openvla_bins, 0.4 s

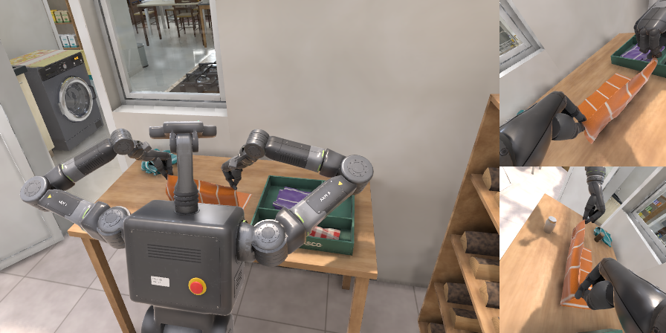R -56 72 1219, 6 84 53, -80 -28 54, 0, tips 9 52 119, 19 37 118, 7 45 63, -10 43 56, -22 42 51. L -305 42 1297, 27 89 38, -60 46 -66, 0, tips 7 -49 122, 18 -47 124, 7 -46 64, -10 -43 56, -22 -42 51. Base. Camera 1605, -6 -84 -53

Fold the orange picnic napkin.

133 134 143 124 130 129 0 128 128 128 128 128 128 128 128 128 128 128 128 128 128 128 132 134 143 126 128 133 1 128 128 128 128 128 128 128 128 128 128 128 128 128 128 128 128 128 128
